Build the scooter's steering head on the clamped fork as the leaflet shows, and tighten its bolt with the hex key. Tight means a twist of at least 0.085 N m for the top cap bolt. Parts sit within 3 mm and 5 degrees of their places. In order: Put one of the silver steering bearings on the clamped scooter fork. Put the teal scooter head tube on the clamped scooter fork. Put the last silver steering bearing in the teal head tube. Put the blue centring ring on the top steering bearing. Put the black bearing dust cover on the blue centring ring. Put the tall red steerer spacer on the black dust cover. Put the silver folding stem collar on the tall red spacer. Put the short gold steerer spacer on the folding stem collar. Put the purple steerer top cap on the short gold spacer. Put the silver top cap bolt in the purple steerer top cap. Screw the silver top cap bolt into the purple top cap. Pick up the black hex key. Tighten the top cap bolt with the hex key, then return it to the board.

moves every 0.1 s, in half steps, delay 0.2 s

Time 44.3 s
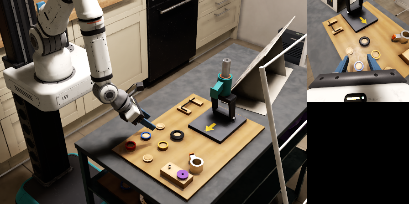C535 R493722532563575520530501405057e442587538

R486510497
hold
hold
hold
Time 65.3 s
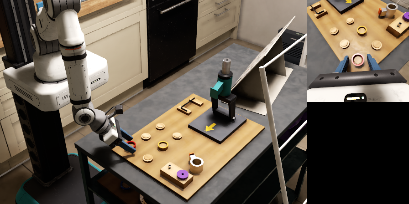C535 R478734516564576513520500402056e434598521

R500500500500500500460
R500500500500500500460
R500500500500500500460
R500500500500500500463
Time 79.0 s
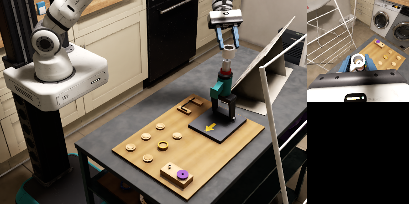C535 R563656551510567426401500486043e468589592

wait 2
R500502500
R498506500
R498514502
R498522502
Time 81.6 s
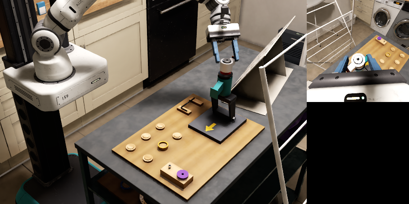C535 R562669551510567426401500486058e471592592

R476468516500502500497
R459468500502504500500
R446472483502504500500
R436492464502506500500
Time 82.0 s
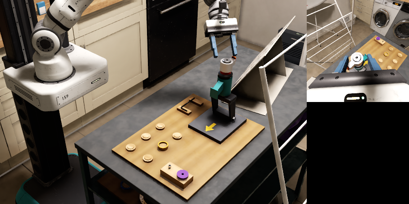C535 R560664554510567426401500486058e468589594

R432516455502506500500
R438544454502506502500
R443562458504506503500
R445576460504508501500
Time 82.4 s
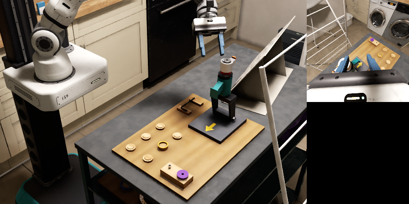C535 R547662548508568427400500490055e459581591

R447582462502508500500
R447586462502506500500
R448586463502506500500
R447584462502506500500
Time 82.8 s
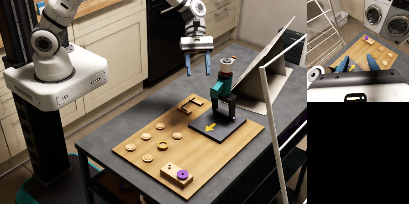C535 R535678539503569428400500495055e459581586

R447584462504506501500
R447584462504506501500
R447584462502508500500
R448582465502508498500
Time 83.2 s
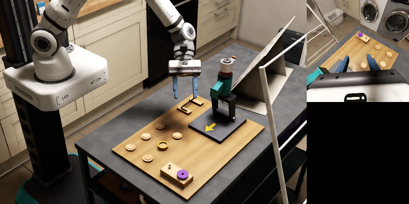C535 R524696531500570429400500499055e463585581

R448582465502506498500
R452574466502504500500
R461564472502504500500
R471546482502504500500
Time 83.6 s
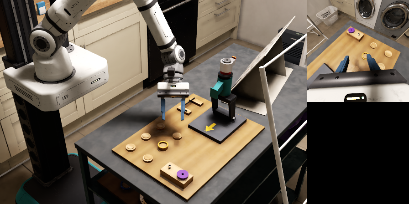C535 R513714523497571430400500505055e469592575

R482528488
R491512494
hold
hold
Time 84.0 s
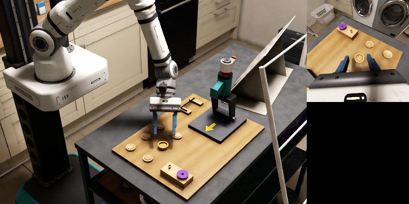C535 R506725519495572431400500507055e473597569

R498504498
R499512494
R498520489500502500500
R497526485
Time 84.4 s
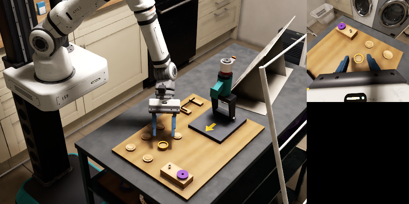C535 R506726518495572431400500507055e473598569

R497528487
R498528491
R499520496
R500512498
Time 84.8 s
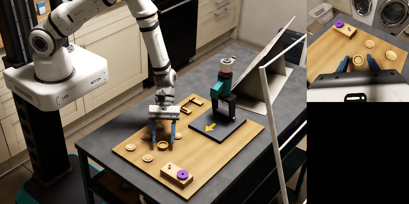C535 R505731515494572431400500508055e476602566

R500504500
hold
R500498500500500500460
R500498500500500500460
R500500500500500500460
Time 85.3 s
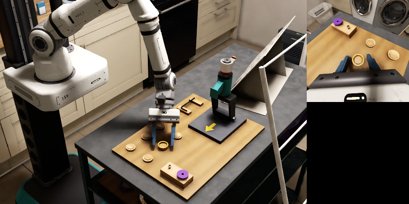C535 R505734515494572431400500508055e477604565

R500500500500500500460
R500500500500500500460
hold
hold
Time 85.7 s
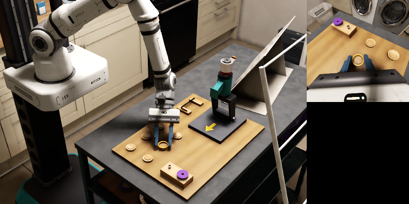C535 R505734515494572431400500508037e477604565

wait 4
R500492500
R502480502
R507464506500496500500
R516450511500492500500
R531432519500488498500
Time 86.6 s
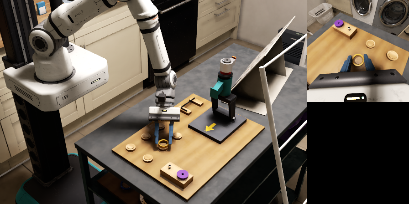C535 R506731515495572431400500508037e476603566

R543420527500486500500
R550416533500482500500
R556416534500480500500
R558414535500480500500
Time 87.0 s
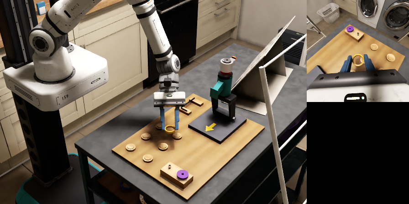C535 R513716520501572431400500498037e470593571

R558414536500480500500
R558414536500480500500
R558414536500480500500
R560414537500480500500
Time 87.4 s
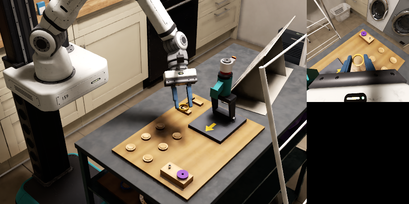C535 R525698527512572432401500483037e462584578

R560414537500480500500
R560414537500480498500
R560416537500480498500
R563424540498480500500
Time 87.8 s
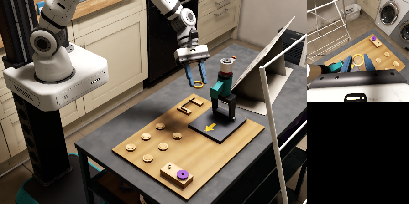C535 R538679535521572434405500469037e455578582

R566434544498480500500
R570452545500480500500
R568468545500482500500
R556488536500486500500
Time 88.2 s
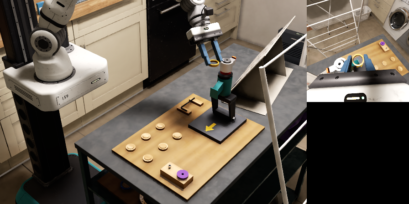C535 R552664544531572438411500455037e452576586

R539502527500490498500
R522508513500494498500
R507510504
R502506500
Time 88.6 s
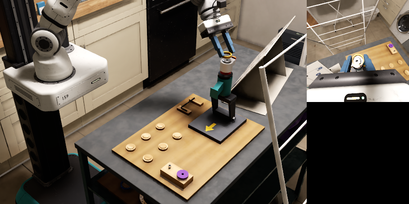C535 R562662551537572441415500447037e456579588

hold
hold
R498502500
R498504500
R500508500
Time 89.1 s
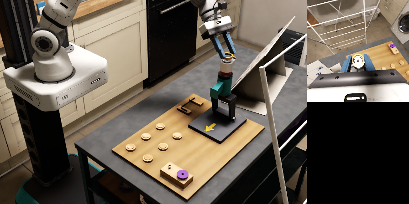C535 R563663551537572441415500447037e457580588

R500512502
R500514502
R500512500
R500510500
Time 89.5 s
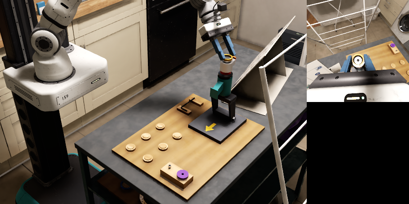C535 R563665551537572441415500447037e458580588

hold
hold
R498500500
hold
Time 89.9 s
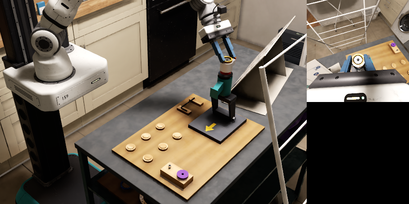C535 R563667551537572441415500447037e459581588

hold
R500500500500500500515
hold
hold
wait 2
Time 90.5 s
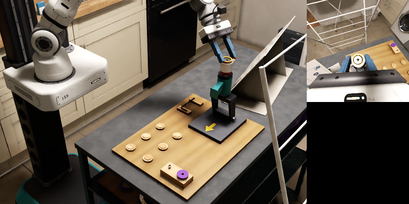C535 R563667551537572441415500447047e459581588

hold
R494492507
R489484512
R481476512
R470474506500502500504
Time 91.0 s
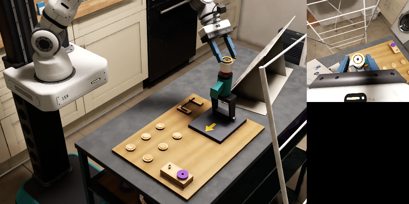C535 R562666552537572441415500447052e458581588

R455476491500504500500
R443486472498506500500
R437502448498508500500
R438518432500510500500
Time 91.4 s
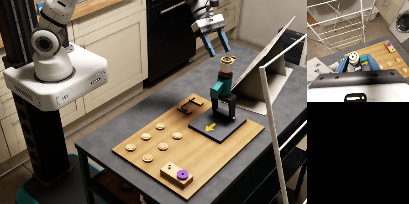C535 R555661552537572441415501448056e452576589

R446532424500510500500
R453544423498510500500
R462556425498510500500
R468564426498510500500
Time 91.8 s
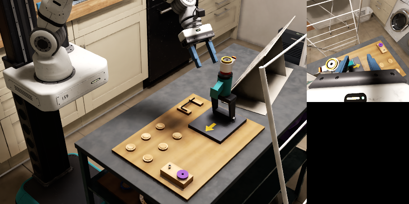C535 R542666537533571438411501454056e446573585

R471568424498510500500
R473568425498510500500
R472568427498510500500
R472568427498510500500
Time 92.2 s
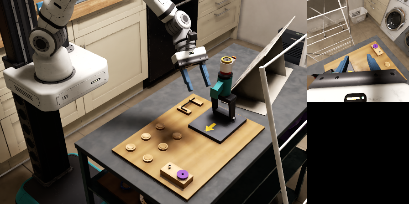C535 R535680521528570434408500461056e450576578

R473568425498510500500
R473568425498510500500
R473568425498510500500
R472568427498510500500
